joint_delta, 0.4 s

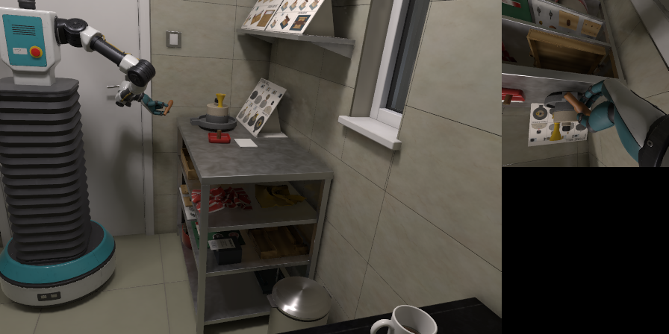R joints -50 55 120 -16 -95 -23, 136 -578 948, -26 -96 6, 41 -17 -90, 18, tips 16 32 124, 24 66 126, 6 65 125, -10 43 55, -22 42 51. Torso joints 415. Base. Camera -1827 -476 1390, 89 -28 -36, -27 -96 8

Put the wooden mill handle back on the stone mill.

R513510434369454516485t502518493i498490497m499491496r500500500l500500500 B500500500
